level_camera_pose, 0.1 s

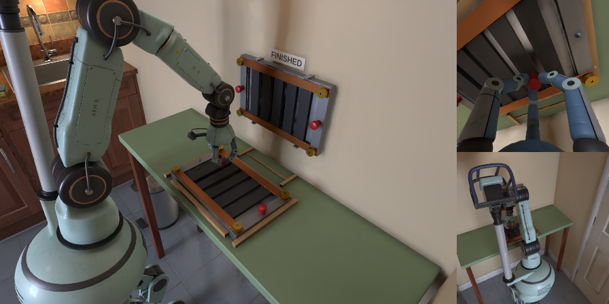R -33 606 771, 1 100 0, 34 0 94, 19, tips 0 -16 146, 16 9 146, -15 9 146. Base. Camera 677, -1 59 80, 100 2 0
R492652443501600500534500594019t500500500i500500500m500500500 B500500500

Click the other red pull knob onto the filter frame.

R483652451500600500534500594004t500514492i481489489m518490489
